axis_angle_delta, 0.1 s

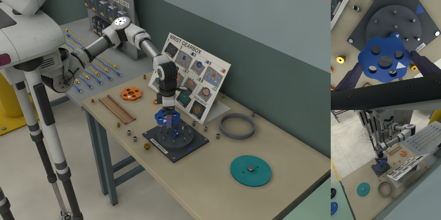R 547 -348 105, -1 1 -100, -56 -83 0, 108. Base. Camera -139 -1209 998, 49 62 -62, 78 -63 -2

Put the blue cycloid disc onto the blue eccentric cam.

position: 0.6 -3.3 -0.3; rotation: -0.03 -0.06 1.00 8.5; gripper: 9.8
base: 0.0 0.0 0.0
